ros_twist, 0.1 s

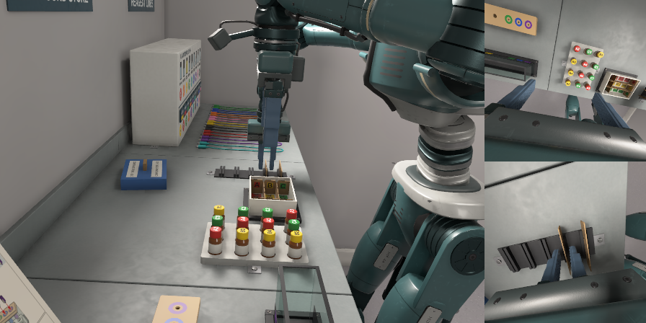R 350 -191 34, 0 -1 -100, -100 0 0, 18. L 376 272 255, 0 0 -100, 0 -100 0, 110. Base. Camera 414 942 426, 0 -95 -32, -100 -2 5

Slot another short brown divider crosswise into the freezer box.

right_twist: {linear: {x: 0.000, y: 0.000, z: 0.000}, angular: {x: 0.00, y: 0.00, z: 0.00}}
right_gripper: {position: 0.001}
left_twist: {linear: {x: 0.000, y: 0.000, z: 0.000}, angular: {x: 0.00, y: 0.00, z: 0.00}}
left_gripper: {position: 0.110}
cmd_vel: {linear: {x: 0.000, y: 0.000}, angular: {z: 0.00}}
